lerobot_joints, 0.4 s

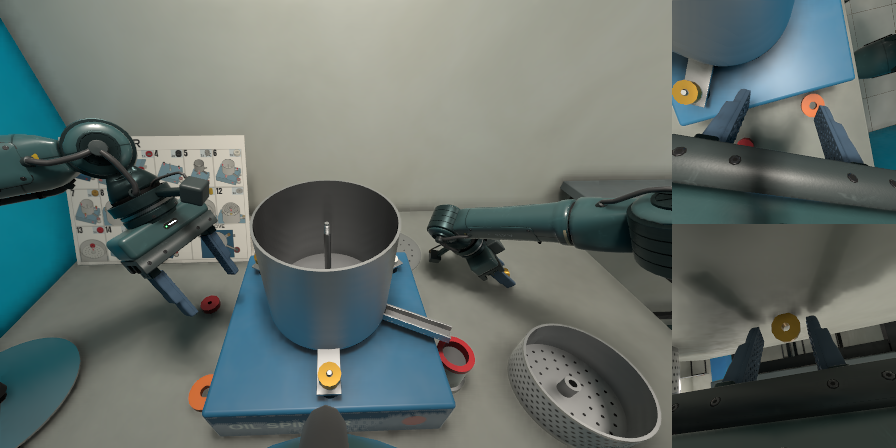R joints 89 32 -122 73 -114 96 -39, 522 -396 23, -7 -76 -64, 100 -10 0, 47. L joints 108 58 -104 113 -58 77 -66, 376 171 179, -19 -37 -91, -89 46 0, 70. Torso joints 271. Base. Head -2 38. Camera 115 -3 492, 79 -3 -62, -3 -100 0
{"right_j1.pos": 88.8, "right_j2.pos": 32.3, "right_j3.pos": -122.0, "right_j4.pos": 72.5, "right_j5.pos": -114.4, "right_j6.pos": 96.4, "right_j7.pos": -38.7, "right_grip.pos": 43, "left_j1.pos": 107.6, "left_j2.pos": 57.8, "left_j3.pos": -103.5, "left_j4.pos": 113.5, "left_j5.pos": -58.4, "left_j6.pos": 76.7, "left_j7.pos": -65.8, "left_grip.pos": 64, "t1.pos": 271.2, "forward.pos": 0.0, "left.pos": 0.0, "turn_left.pos": 0.0, "pan.pos": -1.9, "tilt.pos": 38.1}

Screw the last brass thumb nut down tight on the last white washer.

{"right_j1.pos": 88.2, "right_j2.pos": 31.8, "right_j3.pos": -122.0, "right_j4.pos": 71.4, "right_j5.pos": -114.5, "right_j6.pos": 95.9, "right_j7.pos": -39.0, "right_grip.pos": 43, "left_j1.pos": 107.6, "left_j2.pos": 57.8, "left_j3.pos": -103.5, "left_j4.pos": 113.5, "left_j5.pos": -58.4, "left_j6.pos": 76.7, "left_j7.pos": -65.8, "left_grip.pos": 64, "t1.pos": 271.2, "forward.pos": -0.2, "left.pos": 0.0, "turn_left.pos": 0.0, "pan.pos": -1.9, "tilt.pos": 38.1}
